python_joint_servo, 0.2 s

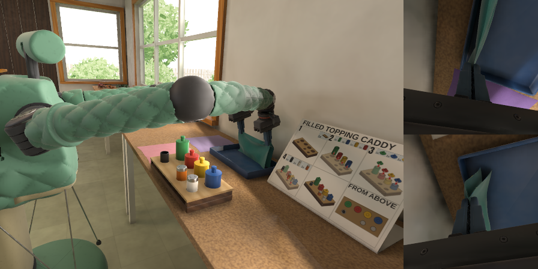R joints 114 44 -117 79 -80 71 -59, 967 -384 909, 26 0 -97, -97 -1 -26, 2. L joints 96 2 -87 60 81 -88 -32, 965 -186 909, 26 0 -97, -97 0 -26, 2. Torso joints 456. Base. Camera 216 -1124 1235, 46 84 -29, 89 -46 5
right.servo_j([1.997, 0.776, -2.041, 1.386, -1.395, 1.238, -1.024])
right.gripper.move(0.002)
left.servo_j([1.681, 0.033, -1.516, 1.051, 1.406, -1.531, -0.551])
left.gripper.move(0.002)
torso.move(0.456)
base.move(0.000, 0.000, 0.000)

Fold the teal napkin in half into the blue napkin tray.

right.servo_j([2.010, 0.800, -2.054, 1.433, -1.404, 1.222, -1.001])
right.gripper.move(0.003)
left.servo_j([1.684, 0.053, -1.529, 1.109, 1.407, -1.524, -0.513])
left.gripper.move(0.001)
torso.move(0.455)
